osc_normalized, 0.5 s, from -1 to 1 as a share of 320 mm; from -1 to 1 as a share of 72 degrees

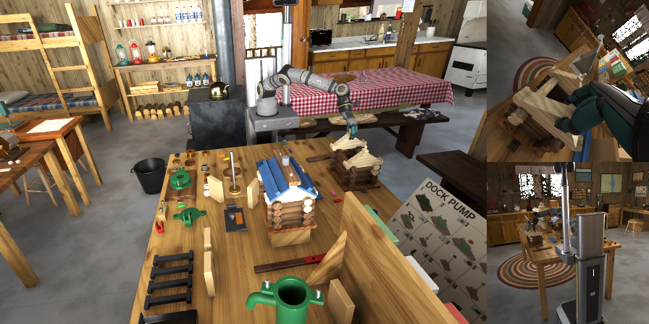R 619 289 993, 0 1 -100, 100 -1 0, 22, tips 12 21 104, 17 55 105, 4 56 105. Base. Camera 1720 -326 1545, -87 8 -49, 12 99 -6

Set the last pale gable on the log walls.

[0.002, 0.005, -0.042, 0.004, 0.000, -0.009, 0.82, 0.000, 0.000, 0.000, 0.000, 0.000, 0.000, 0.000, 0.000, 0.000, 0.000, 0.000, 0.000]
